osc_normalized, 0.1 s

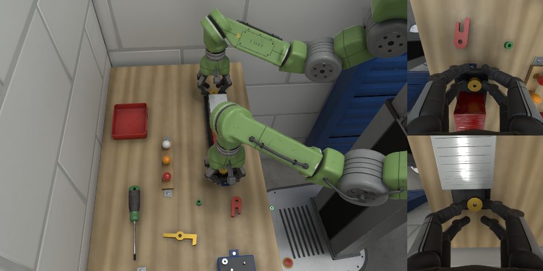R 418 -338 59, 0 0 -100, 100 -9 0, 25, tips 18 -20 147, 18 20 147, -18 18 147, -18 -18 147. L 446 -13 59, 0 0 -100, 100 -8 0, 20, tips 18 18 147, 18 -18 147, -18 -20 147, -18 19 147. Base. Camera 582 393 881, -10 -55 -83, -99 16 2

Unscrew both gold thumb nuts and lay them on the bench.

[0.000, 0.000, 0.000, 0.000, 0.000, 0.000, 0.61, 0.000, 0.000, 0.000, 0.000, -0.016, -0.002, 0.000, -0.008, -0.003, 0.000, 0.008, -0.003, 0.000, 0.000, 0.000, 0.000, 0.000, 0.000, 0.80, 0.000, 0.000, 0.000, 0.000, 0.000, 0.000, 0.000, 0.000, 0.000, 0.000, 0.000, 0.000, 0.000, 0.000, 0.000]
